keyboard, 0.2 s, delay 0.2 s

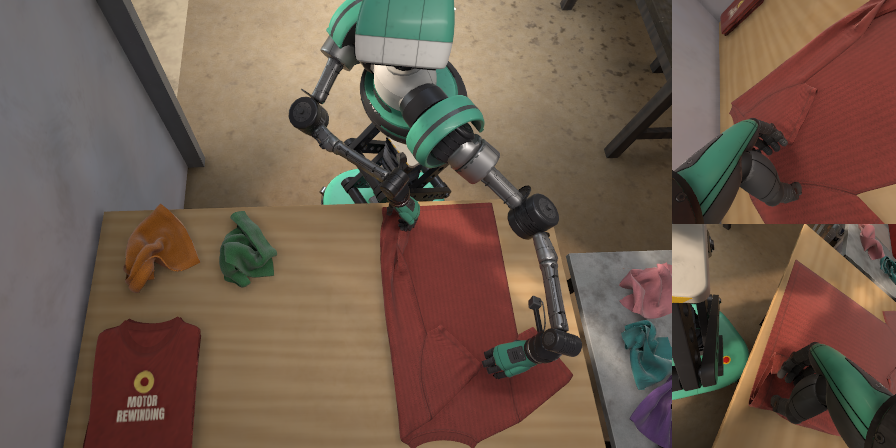R 187 1344 617, -35 93 7, 91 36 -19, 26, tips 15 26 124, 21 67 125, 4 68 125, -12 68 122, -28 70 109. L 442 1285 188, 24 97 5, 95 -25 20, 57, tips 15 -11 125, 21 -83 125, 3 -83 125, -12 -83 122, -28 -85 109. Base. Camera 2176, 0 92 40, 100 0 0

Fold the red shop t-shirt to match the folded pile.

R> d1 thumb 0 -2 0 index 0 1 0 middle 0 1 0 ring 0 1 0 little 0 1 0
